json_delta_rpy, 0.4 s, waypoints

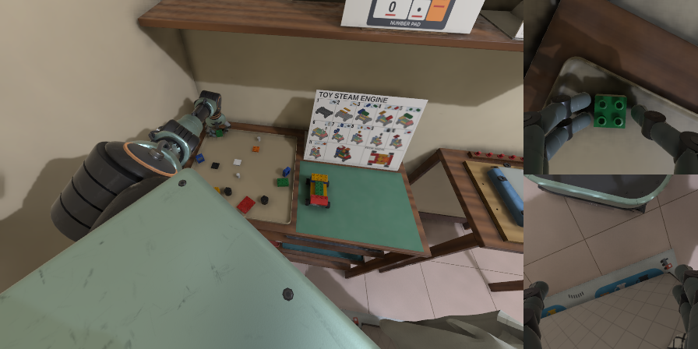R 103 -331 522, 0 -1 -100, 97 26 0, 126, tips 0 -75 146, 12 74 147, -12 74 147. L 479 711 824, 15 23 -96, 85 -53 0, 41, tips 0 30 145, 12 -29 146, -12 -28 146. Base. Head 44 56. Camera 104 51 1519, 40 39 -83, 69 -72 0

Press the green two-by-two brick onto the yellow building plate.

{"right": {"position": {"x": -0.3, "y": 0.1, "z": 0.1}, "thumb": {"thumb_x": 0.0, "thumb_y": 0.1, "thumb_z": 0.0}, "index": {"index_x": 0.0, "index_y": -0.1, "index_z": 0.0}, "middle": {"middle_x": 0.0, "middle_y": -0.1, "middle_z": 0.0}}, "left": {"position": {"x": -0.2, "y": 0.4, "z": 0.1}, "rotation": {"roll": 0.0, "pitch": -0.1, "yaw": 0.0}, "grip": 0.18, "thumb": {"thumb_x": 0.0, "thumb_y": -12.0, "thumb_z": 0.0}, "index": {"index_x": 0.0, "index_y": 11.0, "index_z": 0.0}, "middle": {"middle_x": 0.0, "middle_y": 11.0, "middle_z": 0.0}}, "base": {"forward": 0.0, "left": 0.1, "turn_left": 0.0}, "head": {"pan": -0.1, "tilt": 0.0}}
